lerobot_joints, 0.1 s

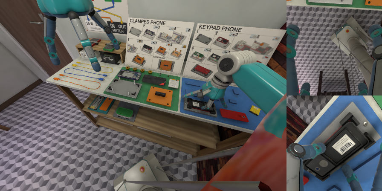R joints -18 9 16 111 14 -97 32, 221 -424 39, 0 0 -100, 67 -74 0, 41, tips 0 -27 123, 96 0 109, 0 27 123, -94 0 111. L joints 85 13 -74 80 -96 88 -8, 416 -47 302, 0 0 -100, 0 -100 0, 126, tips 0 73 123, 73 0 123, 0 -73 123, -73 0 123. Torso joints 680. Base. Camera 141 -40 417, 55 -33 -77, -52 -85 0
{"right_j1.pos": -18.0, "right_j2.pos": 8.9, "right_j3.pos": 15.7, "right_j4.pos": 111.4, "right_j5.pos": 13.7, "right_j6.pos": -97.1, "right_j7.pos": 31.7, "right_grip.pos": 32, "right_thumb_x.pos": 0.0, "right_thumb_y.pos": -27.1, "right_thumb_z.pos": 122.8, "right_index_x.pos": 95.9, "right_index_y.pos": 0.0, "right_index_z.pos": 108.8, "right_middle_x.pos": 0.0, "right_middle_y.pos": 27.2, "right_middle_z.pos": 122.8, "right_ring_x.pos": -93.7, "right_ring_y.pos": 0.0, "right_ring_z.pos": 110.8, "left_j1.pos": 84.8, "left_j2.pos": 13.0, "left_j3.pos": -74.2, "left_j4.pos": 79.7, "left_j5.pos": -95.8, "left_j6.pos": 87.8, "left_j7.pos": -7.6, "left_grip.pos": 100, "left_thumb_x.pos": 0.0, "left_thumb_y.pos": 72.7, "left_thumb_z.pos": 123.1, "left_index_x.pos": 72.8, "left_index_y.pos": 0.0, "left_index_z.pos": 123.1, "left_middle_x.pos": 0.0, "left_middle_y.pos": -72.8, "left_middle_z.pos": 123.1, "left_ring_x.pos": -72.8, "left_ring_y.pos": 0.0, "left_ring_z.pos": 123.1, "t1.pos": 679.9, "forward.pos": 0.0, "left.pos": 0.0, "turn_left.pos": 0.0}

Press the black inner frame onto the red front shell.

{"right_j1.pos": -17.9, "right_j2.pos": 9.0, "right_j3.pos": 15.8, "right_j4.pos": 111.9, "right_j5.pos": 13.8, "right_j6.pos": -97.7, "right_j7.pos": 31.9, "right_grip.pos": 32, "right_thumb_x.pos": 0.0, "right_thumb_y.pos": -27.2, "right_thumb_z.pos": 122.8, "right_index_x.pos": 96.5, "right_index_y.pos": 0.0, "right_index_z.pos": 108.7, "right_middle_x.pos": 0.0, "right_middle_y.pos": 27.4, "right_middle_z.pos": 122.6, "right_ring_x.pos": -96.5, "right_ring_y.pos": 0.0, "right_ring_z.pos": 107.9, "left_j1.pos": 84.8, "left_j2.pos": 13.0, "left_j3.pos": -74.2, "left_j4.pos": 79.7, "left_j5.pos": -95.8, "left_j6.pos": 87.8, "left_j7.pos": -7.6, "left_grip.pos": 100, "left_thumb_x.pos": 0.0, "left_thumb_y.pos": 72.7, "left_thumb_z.pos": 123.1, "left_index_x.pos": 72.8, "left_index_y.pos": 0.0, "left_index_z.pos": 123.1, "left_middle_x.pos": 0.0, "left_middle_y.pos": -72.8, "left_middle_z.pos": 123.1, "left_ring_x.pos": -72.8, "left_ring_y.pos": 0.0, "left_ring_z.pos": 123.1, "t1.pos": 679.9, "forward.pos": 0.0, "left.pos": 0.0, "turn_left.pos": 0.0}
